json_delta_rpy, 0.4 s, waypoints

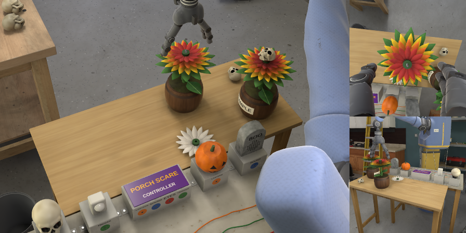R 739 -802 307, 0 0 -100, -51 -86 0, 152, tips 0 -90 177, 15 86 180, -15 86 179. Base. Camera 99 415 1499, 32 -57 -76, -86 -51 2

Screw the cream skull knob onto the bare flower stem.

{"arm": {"position": {"x": -7.9, "y": -22.7, "z": 3.5}, "rotation": {"roll": 0.0, "pitch": 0.0, "yaw": -6.0}, "grip": 0.89, "thumb": {"thumb_x": 0.0, "thumb_y": 11.8, "thumb_z": -0.4}, "index": {"index_x": 0.0, "index_y": -7.8, "index_z": -1.8}, "middle": {"middle_x": 0.0, "middle_y": -7.8, "middle_z": -1.8}}}
